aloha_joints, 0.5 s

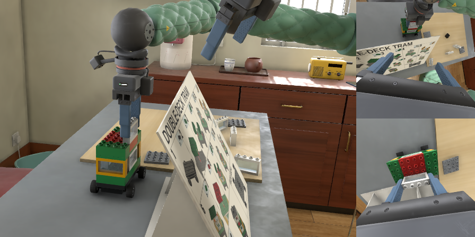R joints 98 2 -99 56 -79 87 73, 944 161 144, 0 0 -100, -33 -94 0, 63. L joints 96 59 -72 103 105 -83 6, 787 305 350, 26 -43 -87, -67 -73 16, 110. Torso joints 603. Base. Camera 997 1031 440, -17 -94 -30, -99 16 5
[1.675, 1.038, -1.254, 1.790, 1.830, -1.443, 0.102, 1.00, 1.713, 0.029, -1.725, 0.976, -1.377, 1.519, 1.272, 0.57, 0.603, 0.000, 0.000, 0.000]

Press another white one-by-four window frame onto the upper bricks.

[1.677, 1.038, -1.253, 1.793, 1.830, -1.445, 0.105, 1.00, 1.718, 0.033, -1.724, 0.984, -1.375, 1.523, 1.278, 0.45, 0.602, 0.000, 0.000, 0.000]
